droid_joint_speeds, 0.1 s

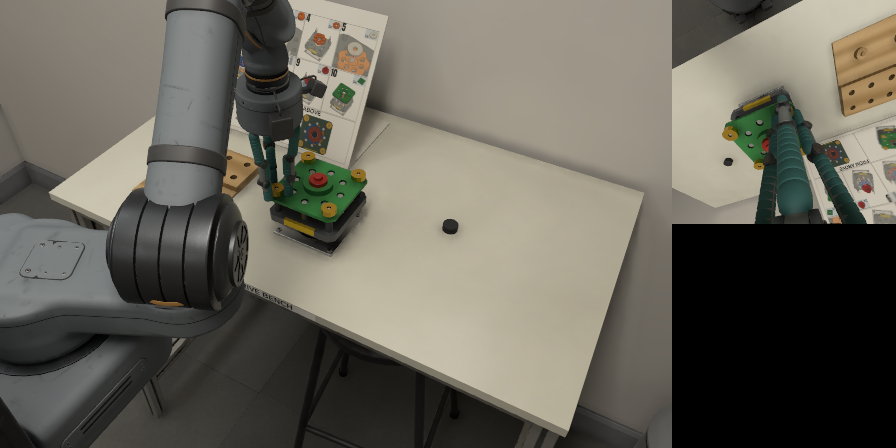R joints 64 -87 44 95 -13 48 171, 502 21 106, 0 0 -100, -34 94 0, 24. Torso joints 844. Base. Camera -147 -461 781, 63 36 -69, 49 -87 0

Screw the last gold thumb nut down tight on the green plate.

[0.00, 0.00, 0.00, 0.00, 0.00, 0.00, 0.00, 0.86, 0.000, 0.000, 0.000, 0.00]
